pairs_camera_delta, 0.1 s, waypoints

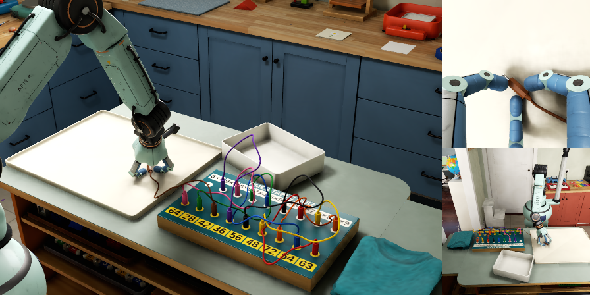R -200 58 1653, -12 52 85, 25 84 -48, 24, tips 0 -20 133, 18 10 133, -17 10 133. Base. Camera 1669, -2 -87 -49

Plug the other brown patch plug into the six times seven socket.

position x=+0 y=+1 z=+0 rotation rx=+0.0 ry=-0.6 rz=-0.4 grip=-9 thumb thumb_x=+0 thumb_y=+5 thumb_z=-3 index index_x=-6 index_y=-3 index_z=-3 middle middle_x=+6 middle_y=-3 middle_z=-3 | base forward=+1 left=+0 turn_left=+0.0
